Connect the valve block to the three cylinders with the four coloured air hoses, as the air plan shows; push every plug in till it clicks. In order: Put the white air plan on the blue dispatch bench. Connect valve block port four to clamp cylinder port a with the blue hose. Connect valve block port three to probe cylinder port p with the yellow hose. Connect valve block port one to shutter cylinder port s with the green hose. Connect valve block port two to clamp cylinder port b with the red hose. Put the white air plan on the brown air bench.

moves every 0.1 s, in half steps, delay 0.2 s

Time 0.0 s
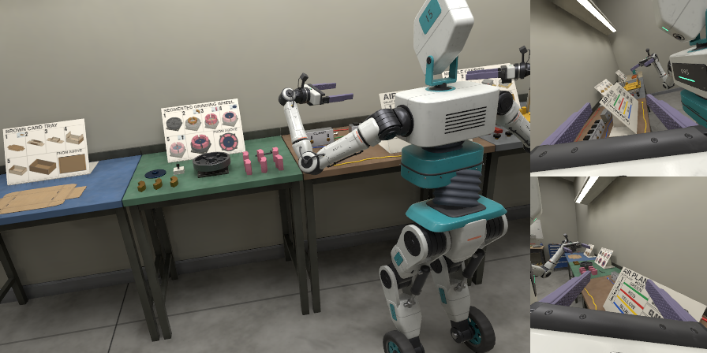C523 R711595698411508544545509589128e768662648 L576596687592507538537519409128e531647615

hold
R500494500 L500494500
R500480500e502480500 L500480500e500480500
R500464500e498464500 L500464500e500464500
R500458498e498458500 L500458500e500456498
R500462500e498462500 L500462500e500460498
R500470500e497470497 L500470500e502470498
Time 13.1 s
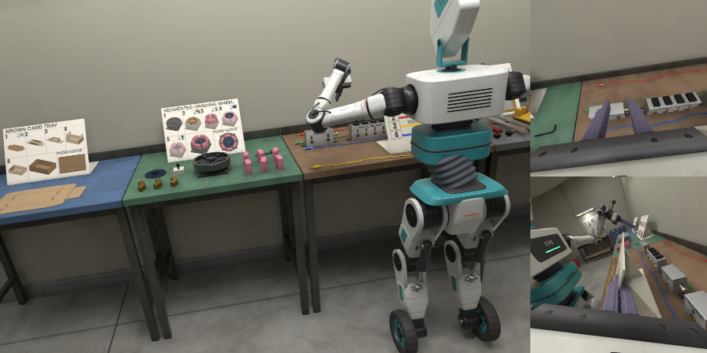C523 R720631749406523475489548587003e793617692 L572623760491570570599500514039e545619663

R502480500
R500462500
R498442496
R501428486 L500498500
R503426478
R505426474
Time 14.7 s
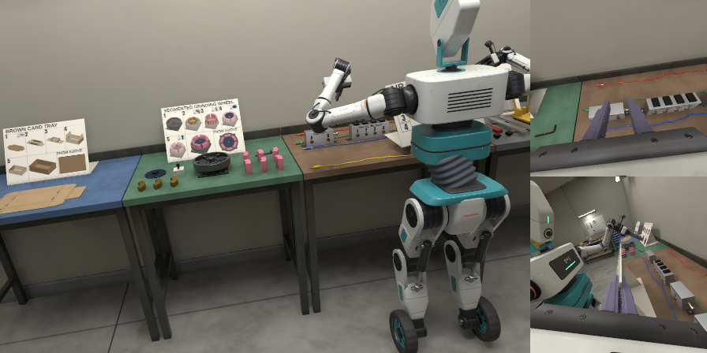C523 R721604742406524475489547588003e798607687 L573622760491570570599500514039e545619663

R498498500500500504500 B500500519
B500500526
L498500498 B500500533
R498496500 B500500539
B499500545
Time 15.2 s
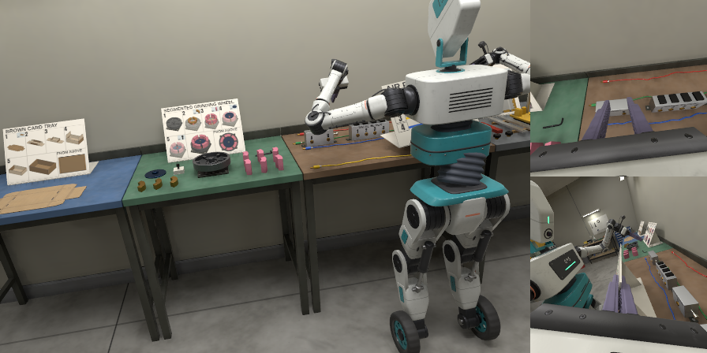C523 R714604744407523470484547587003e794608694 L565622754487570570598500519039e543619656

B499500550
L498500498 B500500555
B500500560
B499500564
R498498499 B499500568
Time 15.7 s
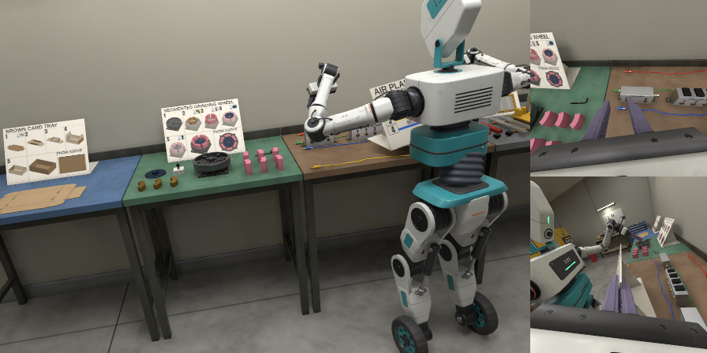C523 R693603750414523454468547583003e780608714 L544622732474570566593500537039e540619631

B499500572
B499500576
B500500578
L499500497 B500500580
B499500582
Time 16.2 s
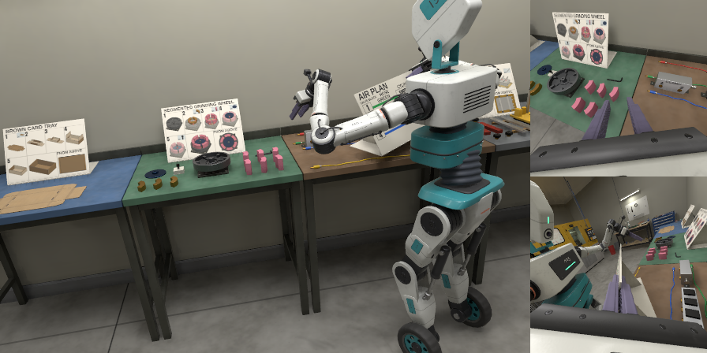C523 R659604750430523433448547571003e753608739 L521622694458570557580500560039e543619595

B499500583
B499500583
B499500583
B499500583
B499500582
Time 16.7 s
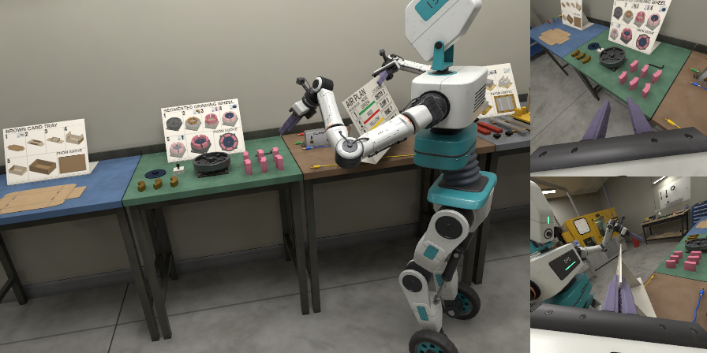C523 R622604739454523414428547551003e714608758 L507622642442570541557499582039e560619555

B499500580
R500498500497500502500 B499500577
B500499575
B500499572
B499500568
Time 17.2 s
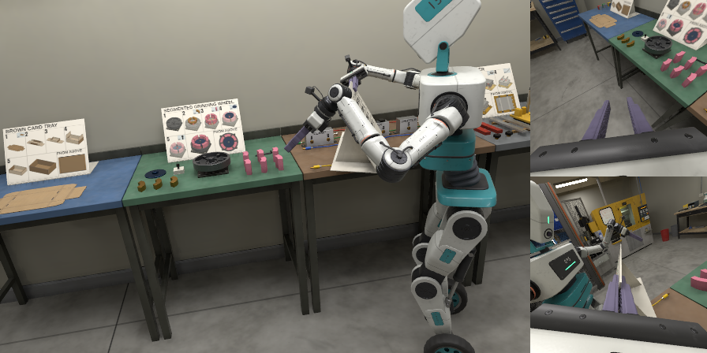C523 R590604717483523404415546526003e672608763 L511623590432570521530499596039e588619523

R502498499 B499501564
B499500560
B500500554
R500498502 B500500549
L498500502 B500500544
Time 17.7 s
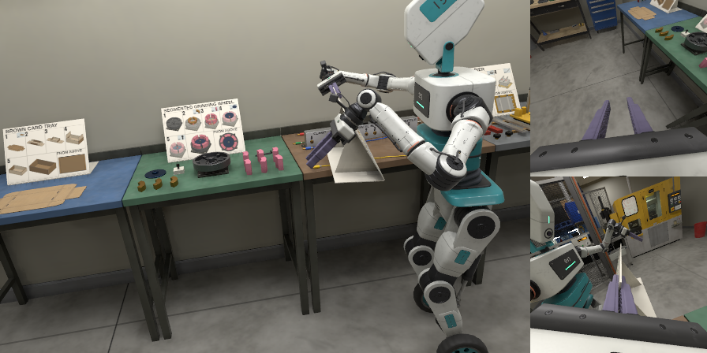C523 R570604692508523403411546504003e637608758 L526623549429570503504499600039e617619504

R500496500498500498500 B499500538
B499500531
R502498502 B500500525
L500500502 B500500519
B500500512
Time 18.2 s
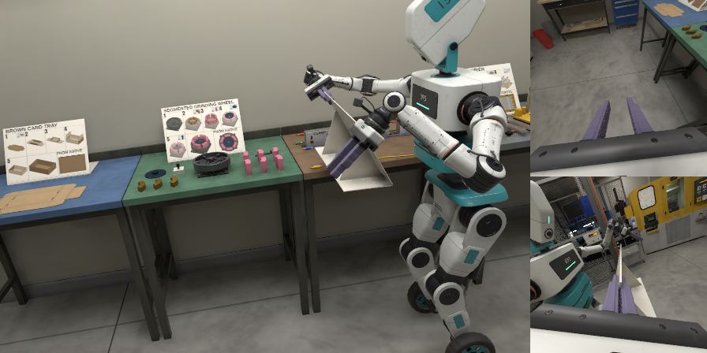C523 R561603675523523406412547490003e617608750 L540623526429570492488499599039e637619497

L500500502 B500500505
R500498502 B503500501
B508500500
B515500500
B522500499
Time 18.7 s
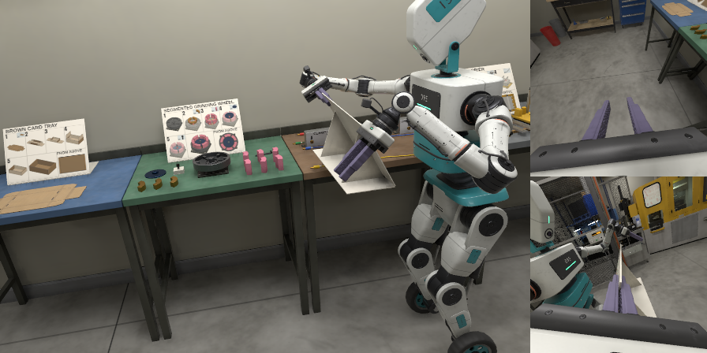C523 R559603670527523406413547486003e612608748 L544622521430570489484500599039e642619495

B529500499
B535500499
B540500499
B546500499
B551500499
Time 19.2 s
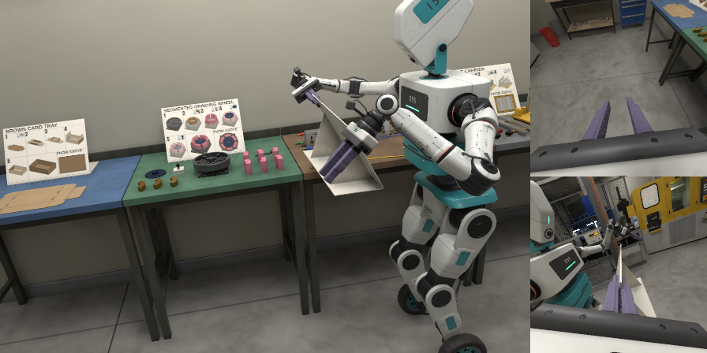C523 R546604669527523406413547487003e599608746 L531622520430570489484500599039e628619493

B555500499
B559500499
R500498500496500498500 B563500499
B566500498
B569500498
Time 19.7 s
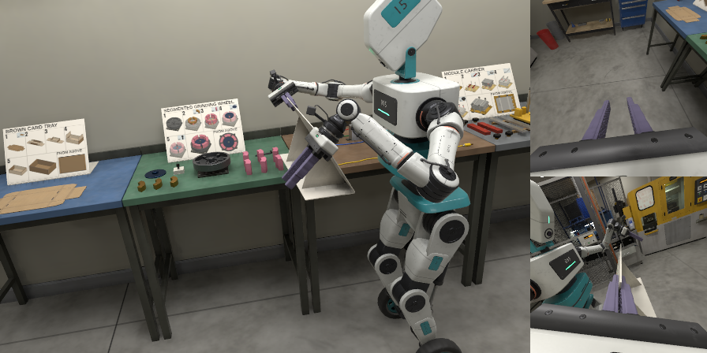C523 R518604665526523406412547487003e571608742 L502622516430570489485500599039e599619489

B570500499
B571500499
B571499498
B571499498
B570500498
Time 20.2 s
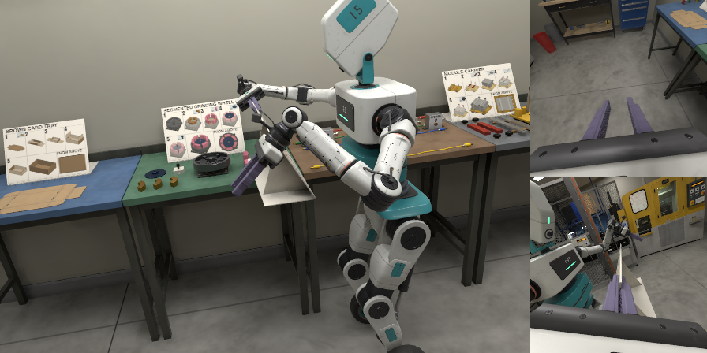C523 R480604660526523406413547487003e534608737 L463623511430571490485500599039e561619484

B569500499
B567500499
B564500499
B560500498
B556500498
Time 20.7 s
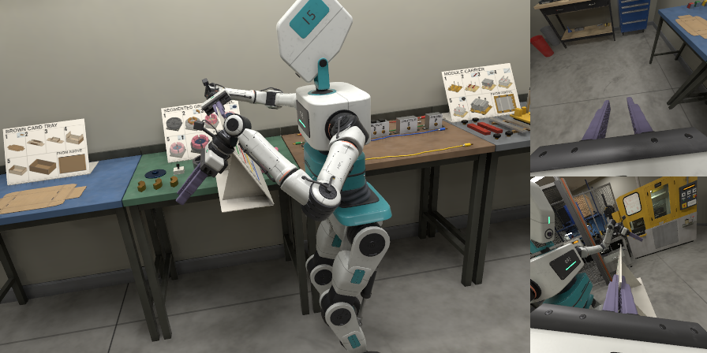C523 R442604655525523406413547488003e497608732 L424623506430571490486500599039e522619479

B552500499
B547500499
B542500499
B536500499
B530500499
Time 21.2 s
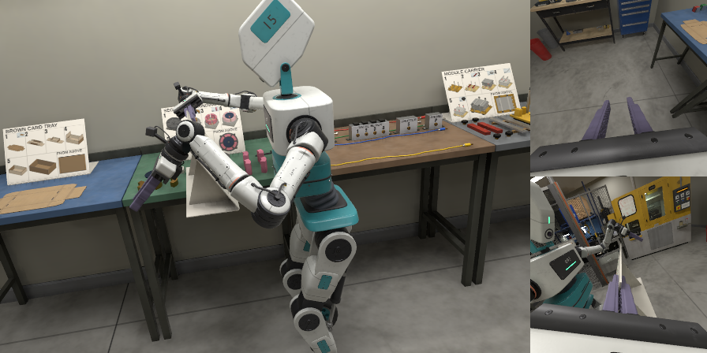C523 R412604652525523406413547488003e467608728 L394623503430571491486500599039e491619475

B524500500
B517500500
B510500500
hold
hold
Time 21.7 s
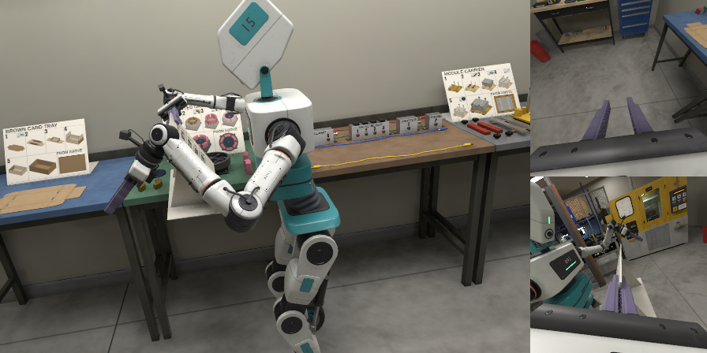C523 R397604650525523406413547489003e452608726 L378623501430571491487500599039e476619473

hold
hold
hold
R490500504496504498500
R476500505498512498500
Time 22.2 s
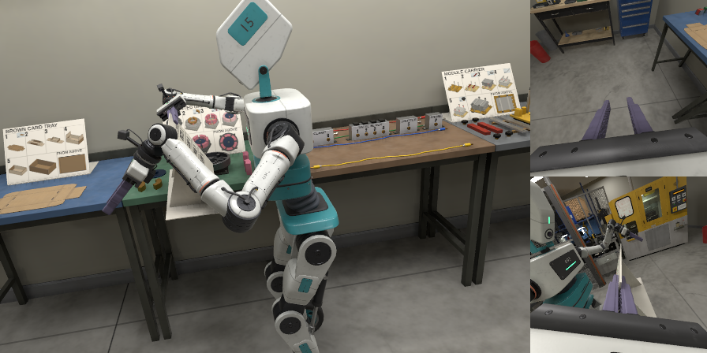C523 R396604650524523406412547489003e451608726 L378623501430570491487500599039e475619473

R456498510498520500500
R439498516498528500500
R429500519496532498500
R425500521496534498500
R423500521498536498500
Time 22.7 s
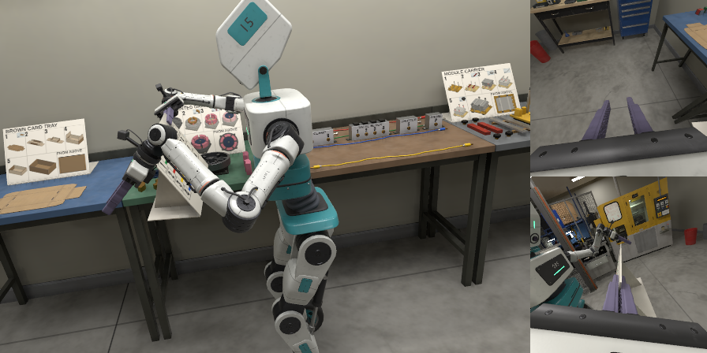C523 R385604653507523403412547505003e453607727 L377623501430570491487500599039e475619473

R423500521498536498500
R425500521498534498500
R425500523496534500500
R425500525496534500500
R425500525498534500500
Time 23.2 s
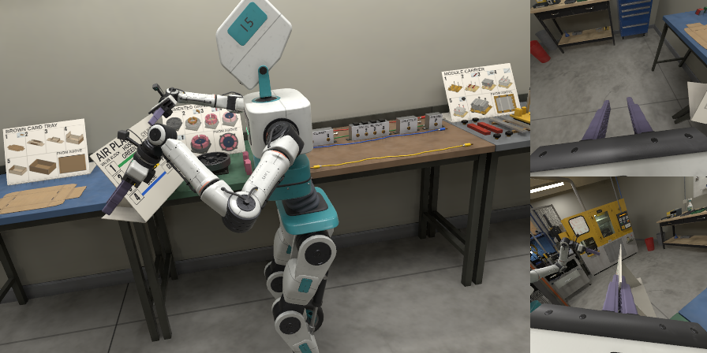C523 R366605658477523405418547531003e454607728 L377623501430570491487500599039e475619473

R425498523498534500500
R425498523496534500500
R425498525496534500500
R425498527498534500500
R427500525498534500500
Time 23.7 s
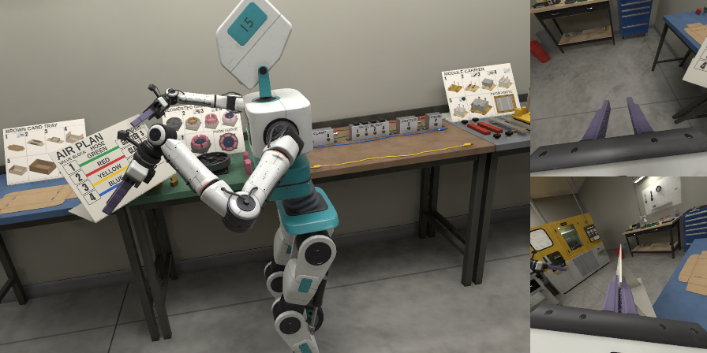C523 R345605665447523418433547557003e453607727 L377623501430570491487500599039e475619473

R427500527496534500500
R427498527496534502500e482488489
R429498527498534502500e480486487
R429498529498536500500e475484483
R431500528498534500500
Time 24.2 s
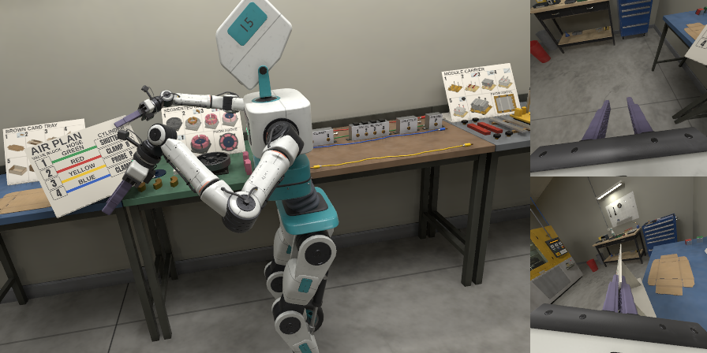C523 R324606673423524441456548576003e449605725 L377623501430570491487500599039e475619473

R433498526498532502500
R439498524498530502500
R457496518498522502500
R476496511498512502500
R490498506
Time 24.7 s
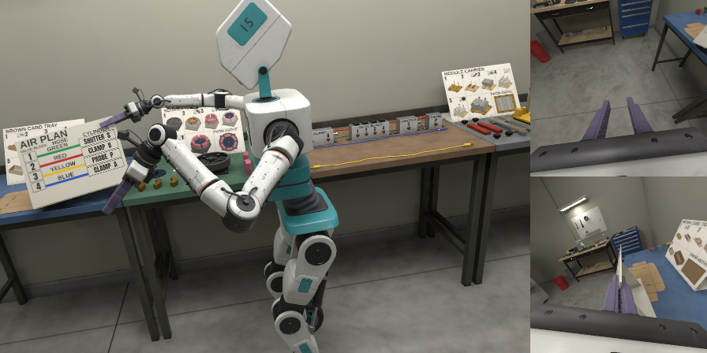C523 R305606681408524469483547587003e440599718 L377623501430570491487500599039e475619473

R496496502498502504500
hold
hold
R502508498500498504500
R502524500500500506500
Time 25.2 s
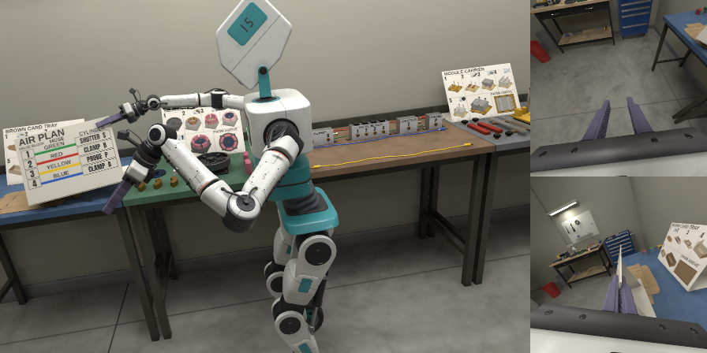C523 R301606683406524475489548587003e437598716 L377623501430570491487500599039e475619473

R500548500
R500564500
R502572500
R502572500500500498500
R500568500
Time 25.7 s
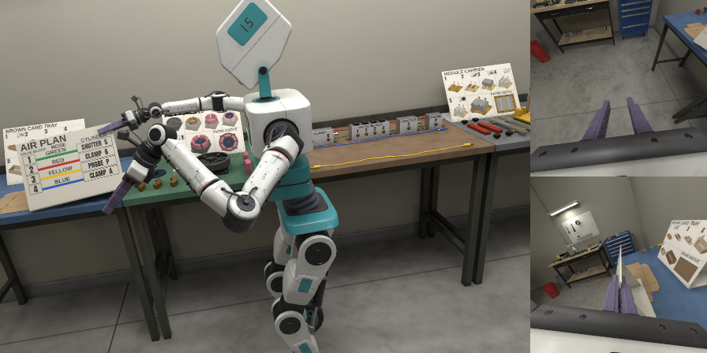C523 R301615682406522475487547587003e438602717 L377623501430570491487500599039e475619473

R498554502
R496548502
R496550502
hold
hold
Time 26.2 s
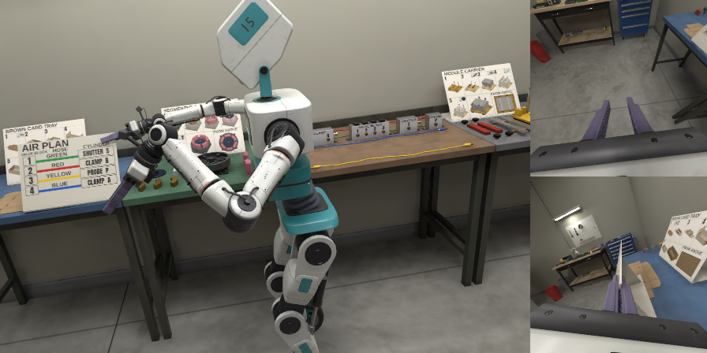C523 R302624682405517473485549586003e439607717 L378622501429570491487499599039e475619473

hold
R494550504508502490537
hold
hold
hold
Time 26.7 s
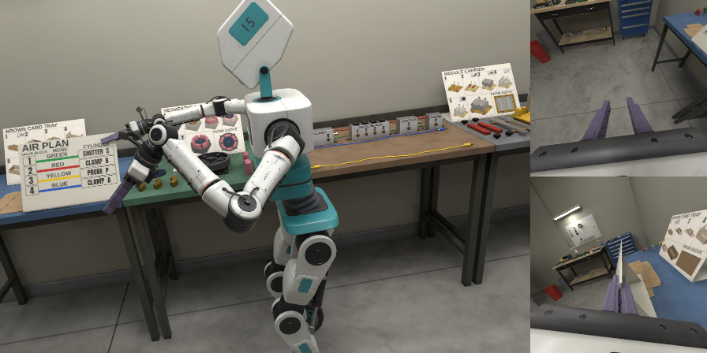C523 R302625682405518473486549586005e439607717 L378622501429570491487499599039e475619473

hold
hold
R504500502
R514496505
R534492509e531494527
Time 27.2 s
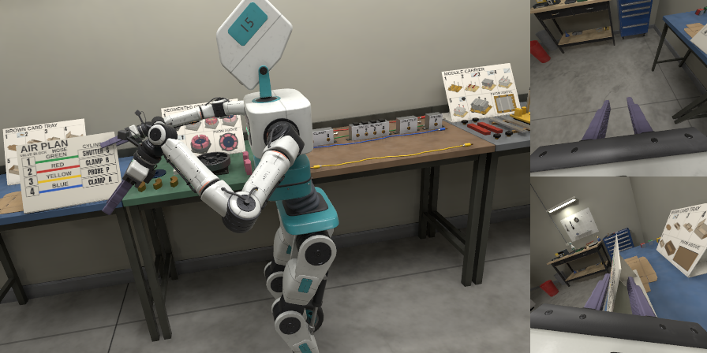C523 R302631682406523475488547587040e438608716 L377622501430570491487500599039e475619473

R553488516e549496540
R567484518e558504544
R573482517500498498500e566498544
R572484505506496494500e561482538
R569490484514496489500
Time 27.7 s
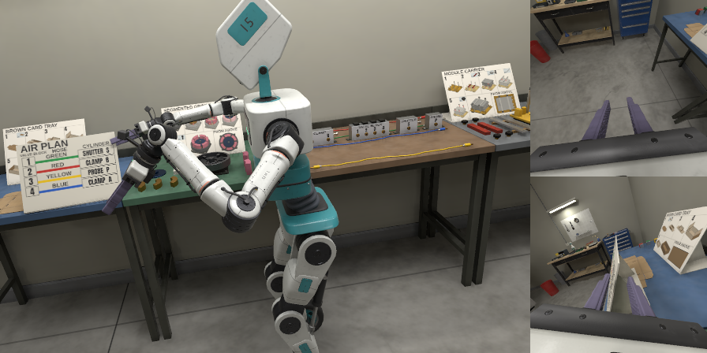C523 R314628686406523475488547588040e448609724 L377622501430570491487500599039e475619473

R565494468521494483500
R563496460525494477500
R564498456529492475500
R564496454529492475500
R564496454529492475500
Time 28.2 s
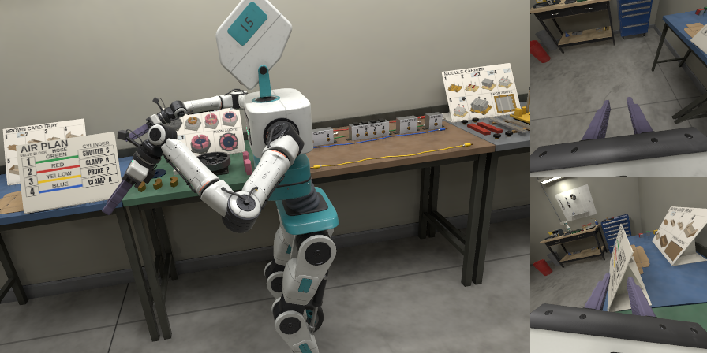C523 R333625680411540477491533594040e459604731 L377623501430570491487500599039e475619473

R564496454529492475500
R562496458527492477500
R561496460527494477500
R551496466523494479500
R535498475515494485500
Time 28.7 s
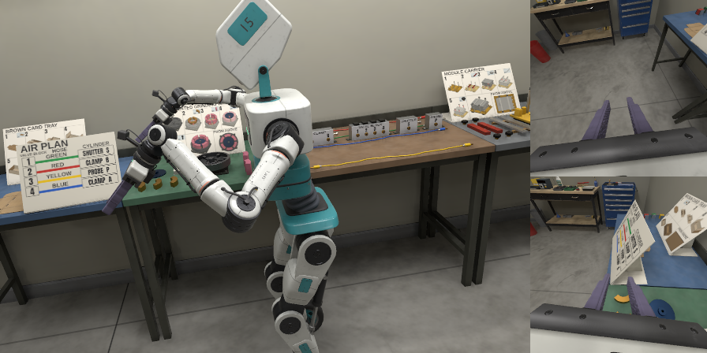C523 R351623668425565487489507599040e454599728 L377623501430570491487500599039e475619473

R521500485508496492500
hold
R502500498500500498500
R500500500500500498500
hold
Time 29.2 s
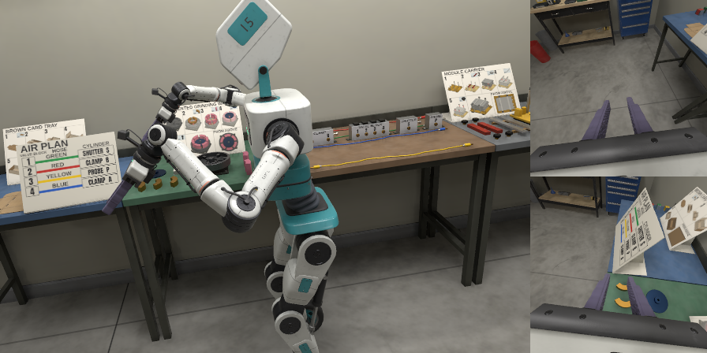C523 R357623665429570491487500599040e450598726 L377623501430570491487500599039e475619473

hold
B498500500
B493500500
B485500500
B477500499
B469500499
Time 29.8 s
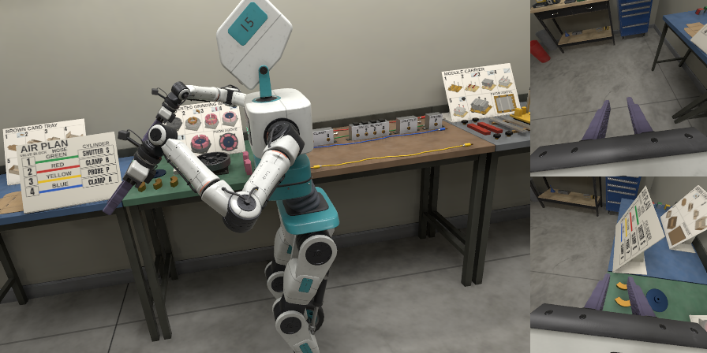C523 R357623665430571491487500599040e451598726 L378623501430571491487500599039e476619473

B463500499
B457500499
B451500498
B445500498
B440500498
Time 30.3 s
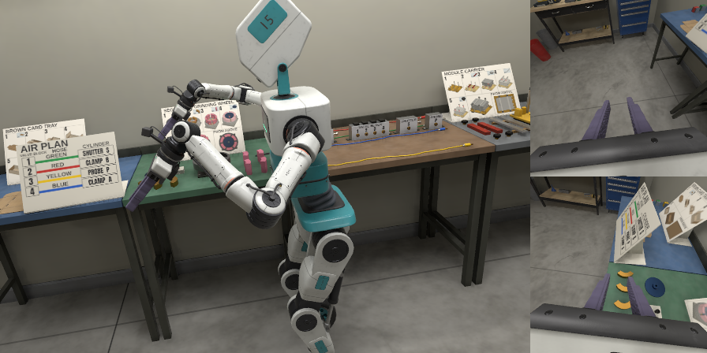C523 R378623668430571491487500599040e475598729 L398623505430571491487500599039e498619476

B437500498
B434500498
B432500498
B431501498
R500500500 B430501498
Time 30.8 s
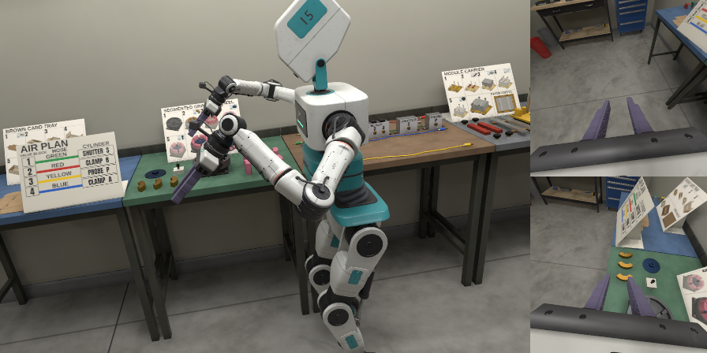C523 R409623673430571492488500599040e503598733 L428623509430570492488500599039e525619480

B430500498
B431500498
B434500498
B437500498
B440500498
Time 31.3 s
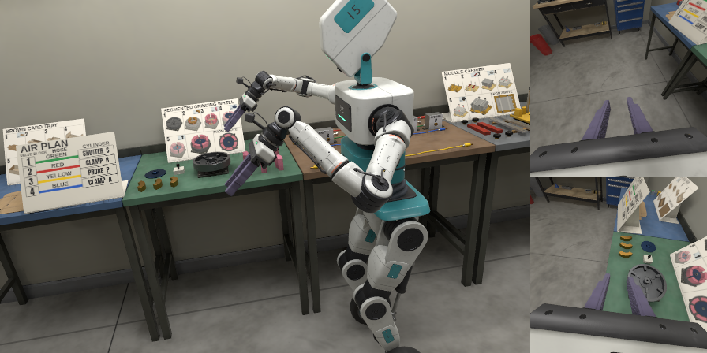C523 R448623679430571492489500599040e543598738 L466622515429570492489500599039e563619484

B445500498
B450500498
B456500498
B462500499
B469500499
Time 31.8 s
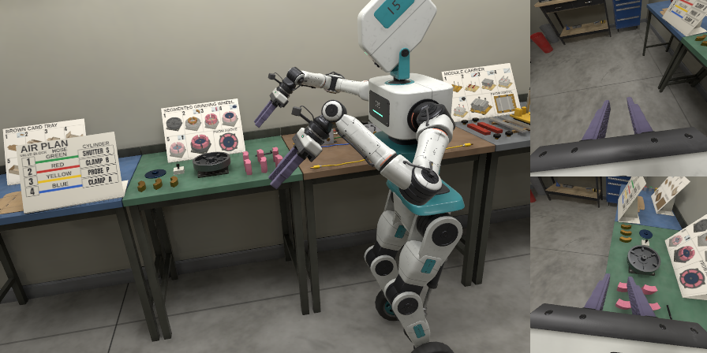C523 R481623683430571493490500599040e575598742 L497622519429570493489500599039e593619488

B476500499
B484500500
B492500500
B498500498
B500500494
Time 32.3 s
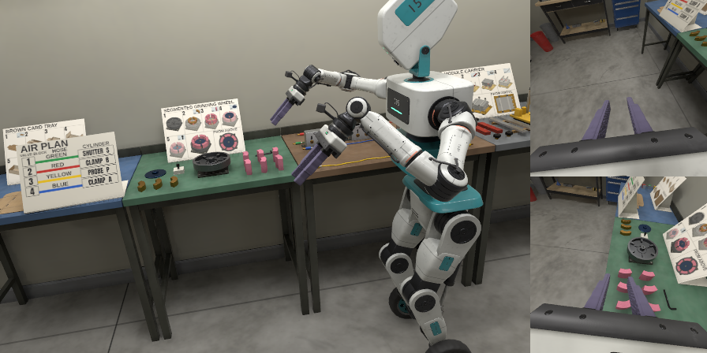C523 R497622685430571493490500599040e592598744 L513622521429570493490500599039e609619490

B500500487
B500500479
R502500502 L500498502 B500500472
L498500502 B500500466
R500500502 B499500460
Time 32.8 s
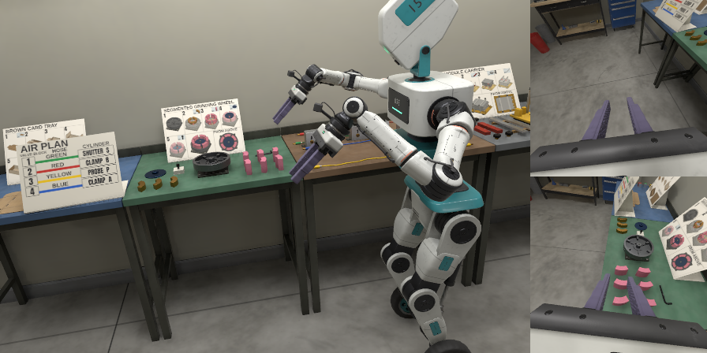C523 R500623691429571496494500600040e597598746 L509623527429570496494500600039e604619492

B499500454
B500500449
L500500502 B500500443
L498500502 B500500438
R502500501 B500500433
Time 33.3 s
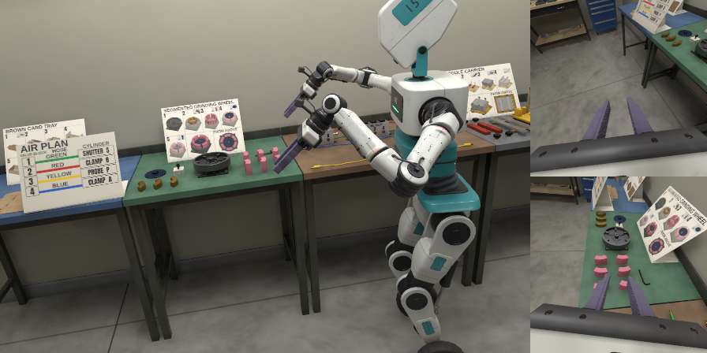C523 R514623715430571507510500600040e618598753 L496623551429570507510500600039e584619501

B500500430
B500500426
R500500500500502500500 B499500423
L501500502 B499500421
B500500419
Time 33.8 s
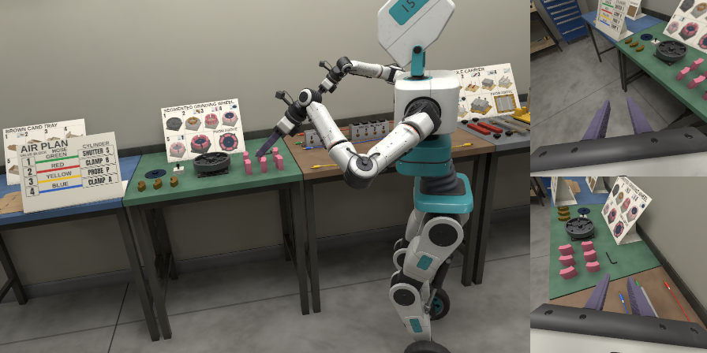C523 R543623747434571525535500594040e655598756 L484623593434571525535500594039e556619522

B500500418
B500500417
B500500417
R503500500 B500500418
B500500419
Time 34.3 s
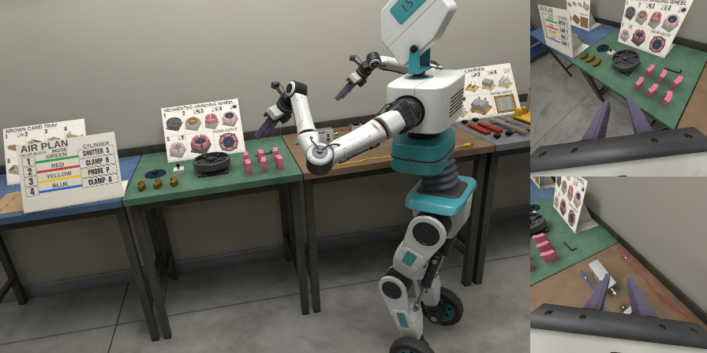C523 R588623773445571545563500578040e697598748 L485623645445571544562500578039e531619556

R500500500 B500500421
B499500423
B499500426
B500500429
B500500433
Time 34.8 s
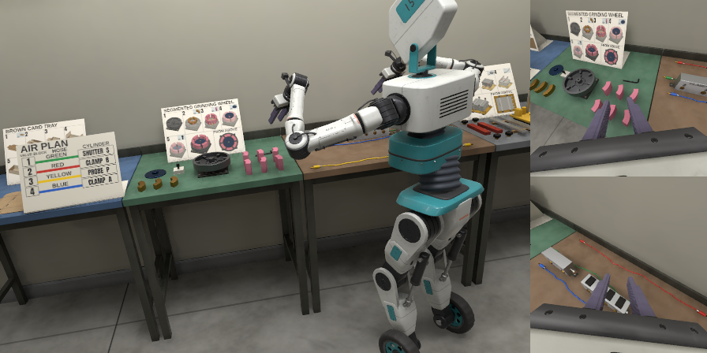C523 R639623785461571559584500555040e735598727 L501623695461571559583500556039e518619595

L498500499 B500500438
R498500499 B500500443
B500500448
B500500453
B500500459
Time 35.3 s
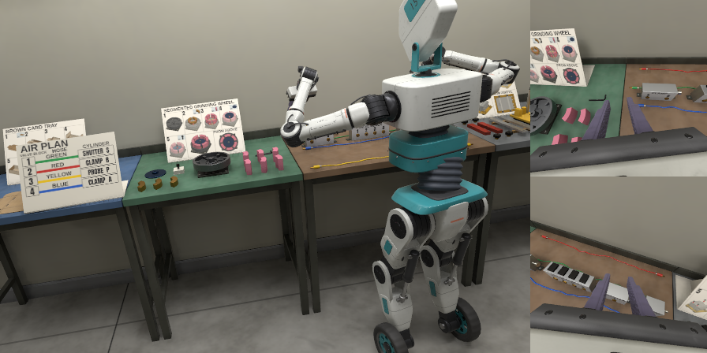C523 R681623782477571567595500532040e759598703 L525622729477571567594500533039e516619628

B500500466
R498500500 L498500498 B500500473
B500500479
B500500486
R498500502500498500500 L498500500 B500500493
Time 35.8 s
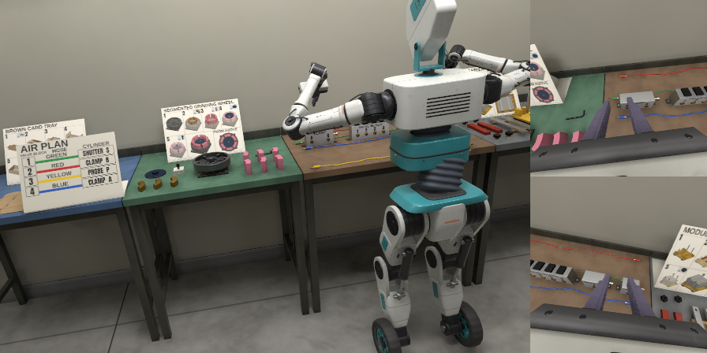C523 R705623776487571570598500518040e771598686 L542623746487571570598500519039e519619648

hold
hold
hold
hold
R500504500500504500500 L500502500500496500500
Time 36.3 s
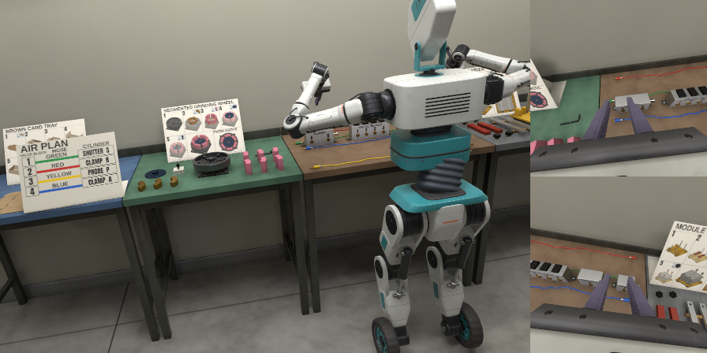C523 R708623774489571570599500516040e772598683 L545623749489570570599500516039e520619651

R500506502500512500504 L500506502500490500505
R502512504498522502500 L502512504498482498500
R504518506496528502500 L502518506498476496500
R504522506496534502500 L502522506496470496500
R504522506498536502500 L502522504496468498500
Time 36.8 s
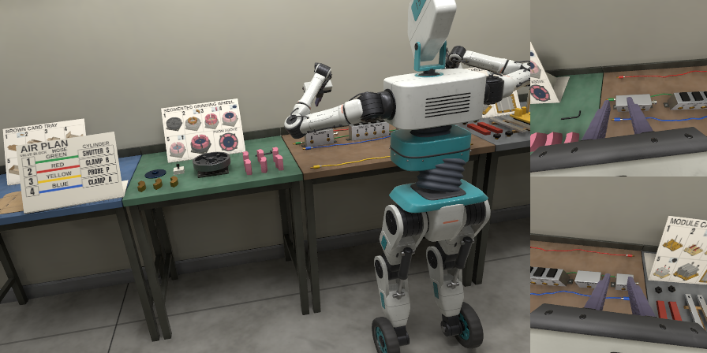C523 R709625775498572570600501501044e769598687 L546625750481571568596498528045e522620655

R504522504498536502500 L502522506496468498500e522496537
R504522504496536504500 L502522504498466498500e518488533
R502522504496536504500 L504522504498466498500e516484531
R502522502496536502500 L504522504496468496500e516482531
R502522502496536502500 L504522504496468496500e518484531
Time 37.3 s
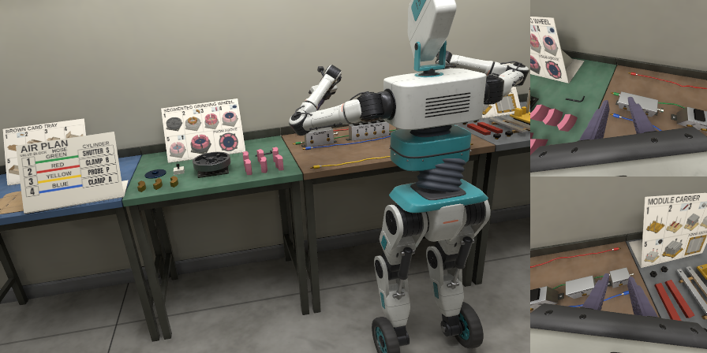C523 R710631776517574565596504471044e762599695 L546631751465574558584497554044e527620663

R502522504496536502504 L504524502496468496504e520484531
R502522502496536502500 L504522502496468498500e522484532
R502522502498536502500 L504522502498468498500e524484532
R500522502498536502500e458494525 L506522504498468496500e524482530
R500522500496536502500e460482523 L504522502496468496500e526482530
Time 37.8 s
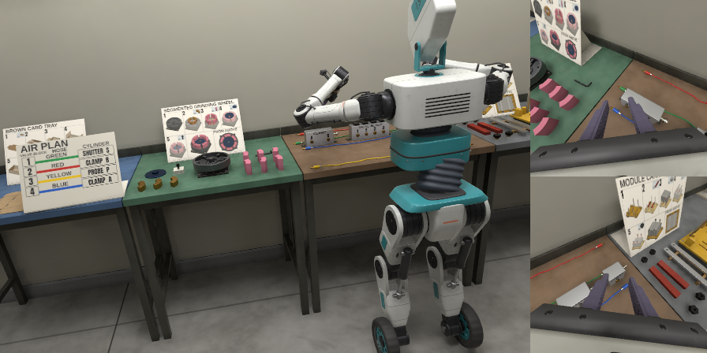C523 R710637777536577553580504440048e751600704 L547637752452577542563497578049e532615672

R500520500496534502500e461480521 L504522502496468496500e528484530
R500522500496534502500e459486519 L506524502496468496500e526478528
R500522500496536504500e457486517 L508522503498468496500e526476526
R498522502498536504500e457486517 L506522502498468496500e528478526
R498522500498536502500e455488515 L506522502496468496500e532478526
